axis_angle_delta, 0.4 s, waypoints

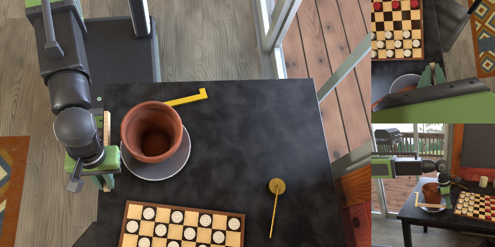R 731 109 96, 22 0 -98, -1 -100 0, 14. Camera 896 286 896, -36 4 -93, 10 100 1

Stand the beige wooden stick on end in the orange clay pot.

position: 0.0 0.0 7.9; rotation: 0.03 1.00 0.01 0.8; gripper: 0.1
